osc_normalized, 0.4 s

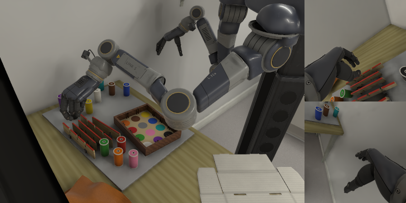R 324 -316 112, 0 0 -100, 100 0 0, 96, tips 15 -12 123, 21 106 124, 4 106 125, -13 107 122, -28 104 102. L 648 248 120, 13 14 -98, -66 -72 -20, 14, tips 15 -32 124, 24 -61 125, 6 -61 126, -10 -40 66, -21 -39 60. Base. Camera 384 872 627, 1 -82 -57, -100 -5 5

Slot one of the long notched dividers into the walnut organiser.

[0.000, 0.000, 0.000, 0.000, 0.000, 0.000, -1.00, 0.000, 0.000, 0.000, 0.000, 0.000, 0.000, 0.000, 0.000, 0.000, 0.000, 0.000, 0.000, 0.000, 0.000, 0.000, 0.020, 0.054, -0.283, 0.003, -0.007, 0.022, 0.70, 0.000, 0.000, 0.000, 0.000, 0.000, 0.000, 0.000, 0.000, 0.000, 0.000, 0.000, 0.000, 0.000, 0.000, 0.000, 0.000, 0.000, 0.000]
